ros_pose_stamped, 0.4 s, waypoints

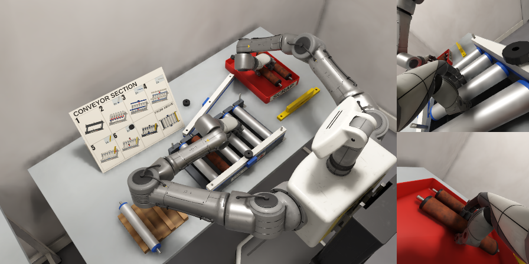R 727 -429 30, -1 -31 -95, -1 -95 31, 46, tips 13 19 134, 24 81 135, 6 81 135, -11 80 131. L 500 -18 58, 3 -12 -99, -4 99 -13, 40, tips 14 -21 134, 26 -79 135, 7 -74 134, -11 -80 132. Base. Camera -102 595 1303, 47 -34 -82, -62 -79 -3
right_pose: {position: {x: 0.7269, y: -0.4295, z: 0.0301}, orientation: {x: 0.987, y: -0.007, z: -0.002, w: 0.158}}
right_gripper: {position: 0.0459}
right_thumb: {thumb_x: 0.0133, thumb_y: 0.0186, thumb_z: 0.1338}
right_index: {index_x: 0.0242, index_y: 0.0809, index_z: 0.1354}
right_middle: {middle_x: 0.0064, middle_y: 0.0805, middle_z: 0.1354}
right_ring: {ring_x: -0.0115, ring_y: 0.0795, ring_z: 0.1311}
left_pose: {position: {x: 0.5003, y: -0.0176, z: 0.0579}, orientation: {x: -0.023, y: 0.998, z: -0.062, w: 0.012}}
left_gripper: {position: 0.0396}
left_thumb: {thumb_x: 0.0137, thumb_y: -0.0208, thumb_z: 0.1339}
left_index: {index_x: 0.0255, index_y: -0.0794, index_z: 0.1353}
left_middle: {middle_x: 0.0070, middle_y: -0.0739, middle_z: 0.1340}
left_ring: {ring_x: -0.0110, ring_y: -0.0804, ring_z: 0.1315}
base: {forward: 0.0000, left: 0.0000, turn_left: 0.000}

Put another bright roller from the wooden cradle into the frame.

right_pose: {position: {x: 0.7273, y: -0.4293, z: 0.0341}, orientation: {x: 0.987, y: -0.007, z: -0.003, w: 0.159}}
right_gripper: {position: 0.0414}
right_thumb: {thumb_x: 0.0139, thumb_y: 0.0212, thumb_z: 0.1338}
right_index: {index_x: 0.0251, index_y: 0.0800, index_z: 0.1354}
right_middle: {middle_x: 0.0065, middle_y: 0.0793, middle_z: 0.1354}
right_ring: {ring_x: -0.0115, ring_y: 0.0800, ring_z: 0.1311}
left_pose: {position: {x: 0.5002, y: -0.0178, z: 0.0592}, orientation: {x: -0.023, y: 0.998, z: -0.060, w: 0.011}}
left_gripper: {position: 0.0471}
left_thumb: {thumb_x: 0.0138, thumb_y: -0.0204, thumb_z: 0.1340}
left_index: {index_x: 0.0256, index_y: -0.0800, index_z: 0.1351}
left_middle: {middle_x: 0.0056, middle_y: -0.0874, middle_z: 0.1355}
left_ring: {ring_x: -0.0110, ring_y: -0.0800, ring_z: 0.1315}
